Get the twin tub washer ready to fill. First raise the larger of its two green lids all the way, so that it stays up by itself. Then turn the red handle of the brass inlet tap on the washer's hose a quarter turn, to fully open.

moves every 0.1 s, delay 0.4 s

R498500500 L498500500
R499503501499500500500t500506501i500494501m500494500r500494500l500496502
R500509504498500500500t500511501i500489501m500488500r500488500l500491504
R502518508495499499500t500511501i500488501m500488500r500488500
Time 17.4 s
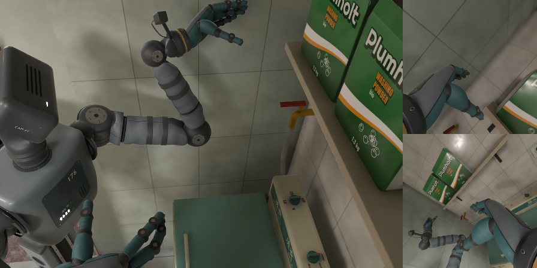C546 R466621325518506598598506481096t515488623i521606624m504606625r487607622l472604602e416681272 L521606447599501486487531406096t515512623i521394624m504394625r487393622l472396602e493675422

R504528511493499499500t500512500i500488500m500488500r500488500 L499499500
R505538514491499499500t500512500i500489500m500488500r500488500l501495503
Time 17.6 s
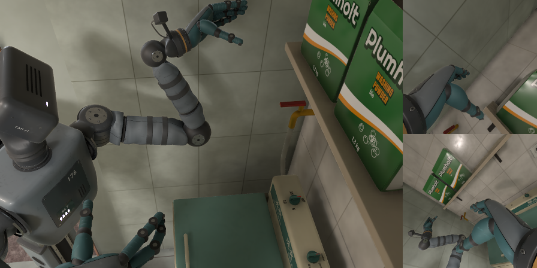C546 R466621325518507598598506481096t515488623i521605624m504606625r487607622l472604602e416681272 L521606447599501486487531406096t515512623i521394624m504394625r487393622l472396602e493675422

R506544517489498499500t500512500i500489500m500488500r500488500l501491503
R506547518488498499500t500513500i500489500m500488500r500488500l501486503
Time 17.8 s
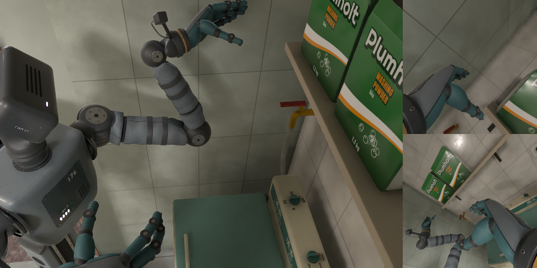C546 R467624326518509598598505481086t515496624i521597626m504598625r488598622l472598605e415682272 L521606447599501486487531406096t515512623i521394624m504394625r487393622l472396602e493675422

R506547518488498499500t500511500i500488500m500488500r500488500l500484501
R506547517488497498500t500510500i500488500m500488500r500488500l500488500
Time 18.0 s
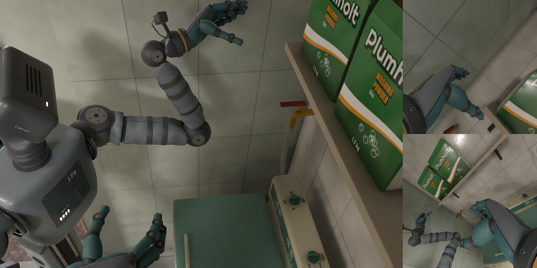C546 R468632329518515597598503482073t515502624i521590626m504591625r488591622l472596606e415686273 L521606447599501486487531406096t515512623i521394624m504394625r487393622l472396602e493675422

R506547517488497498500t500509500i500494500m500495500r500495500l500490500e494521512
R506548517488498499500t500503500i500495500m500495500r500495500l500495500
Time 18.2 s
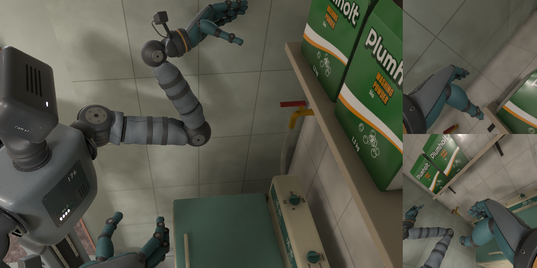C546 R470642333516523596599501483058t515510624i521583626m504583625r488583622l473589609e413691274 L521606447599501486487531406096t515512623i521394624m504394625r487393622l472396602e493675422

R507548518488498499500t500503500m500497500l500496500
R507547517488498498500t500500499m500499500
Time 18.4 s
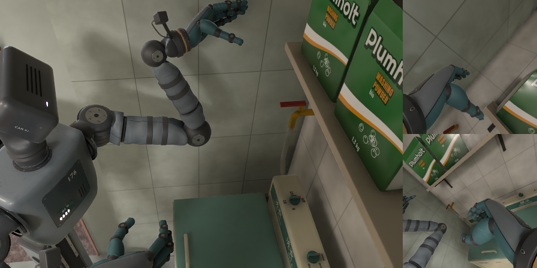C546 R472653336515532594599498485044t515517624i521576626m504576625r488576622l473579609e411696276 L521606447599501486487531406096t515512623i521394624m504394625r487393622l472396602e493675422

R506548517488498498500t500507499i500495499m500498499
R505548517489497498500t500502500i500499500m500499500
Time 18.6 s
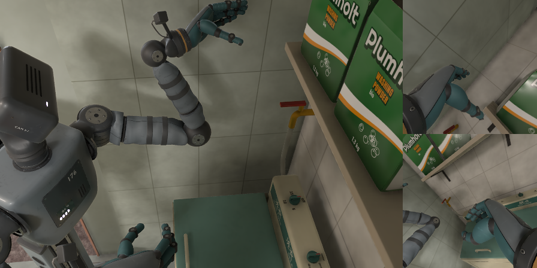C546 R473664340513540591599496488034t515522624i521571626m504572625r488572622l473574609e409700279 L521606447599501486487531406096t515512623i521394624m504394625r487393622l472396602e493675422

R506547518489497498500t500503500i500498500m500498500
R506547517489498498500t501507498i500497499m500497499e496515516
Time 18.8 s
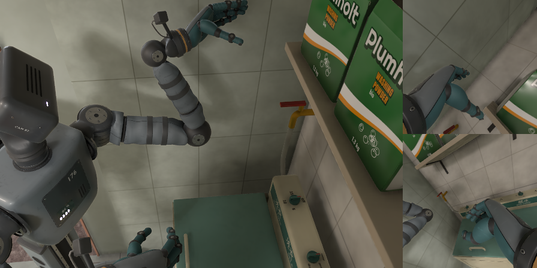C546 R475675344512548587599494490031t515523624i521569626m504569625r488570622l473572609e407704281 L521606447599501486487531406096t515512623i521394624m504394625r487393622l472396602e493675422

R506548517489498498500t500499500i500501500m499500500e496515517
R506548518489497498500m500501500e497513516
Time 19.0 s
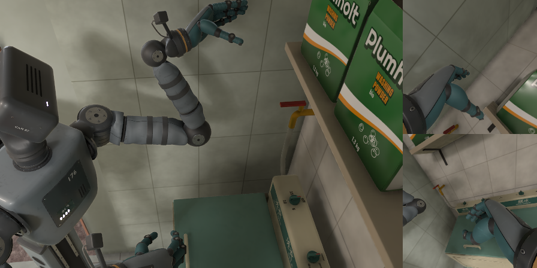C546 R477687348511555583599492493027t515526624i521567625m504569625r488569622l473571609e405708283 L521606447599501486487531406096t515512623i521394624m504394625r487393622l472396602e493675422

R505547518488497497500e498512516
R505547518489497497500e499512517
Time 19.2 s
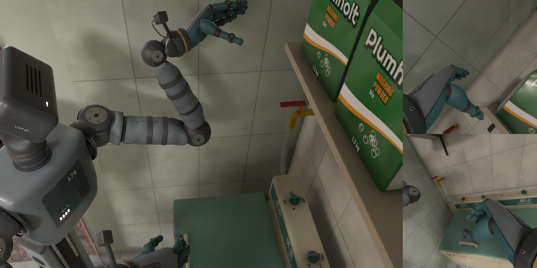C546 R478697352510562578599490496026t515526624i521567625m504568625r488569622l473571609e404711286 L521606447599501486487531406096t515512623i521394624m504394625r487393622l472396602e493675422

R505547519489497497500i500501500
R505546520489498497500
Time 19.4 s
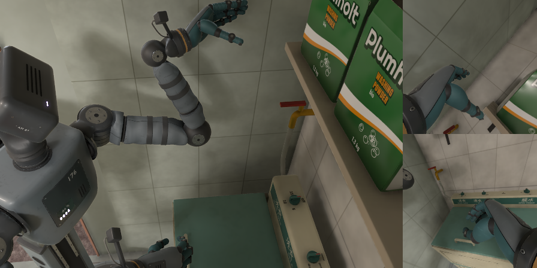C546 R480709356509568573599488499023t516529623i521566625m504567625r488569622l473571609e403715290 L521606447599501486487531406096t515512623i521394624m504394625r487393622l472396602e493675422

R505545520490498497500
R504541519491497497500
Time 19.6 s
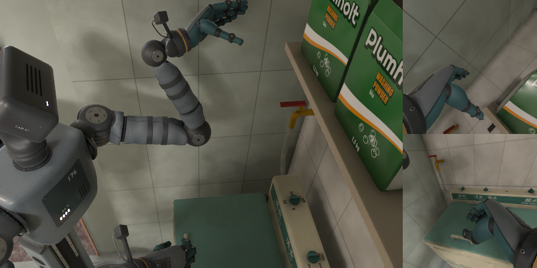C546 R481719360509574566599486503027t515526624i521568625m504568625r488569622l473571609e402717293 L521606447599501486487531406096t515512623i521394624m504394625r487393622l472396602e493675422

R503536517492497497500
R502529514494499498500
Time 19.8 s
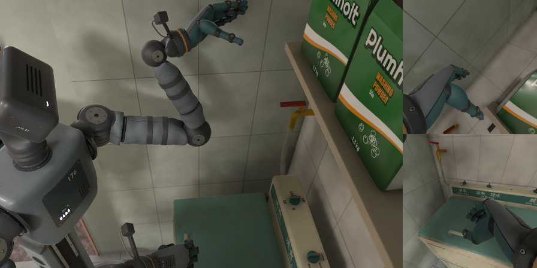C546 R483730364509579560599484506028t515525624i521568625m504569625r488569622l473571609e402720297 L521606447599501486487531406096t515512623i521394624m504394625r487393622l472396602e493675422

R501523511496500499500e500506516
R501516509498500499500e500504513
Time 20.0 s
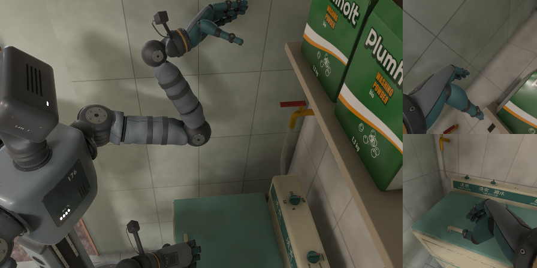C546 R484741368509583554598483510028t515525624i521568625m504569625r488569622l473571609e402722302 L521606447599501486487531406096t515512623i521394624m504394625r487393622l472396602e493675422

R501510505e501502507
R499505502e501501503
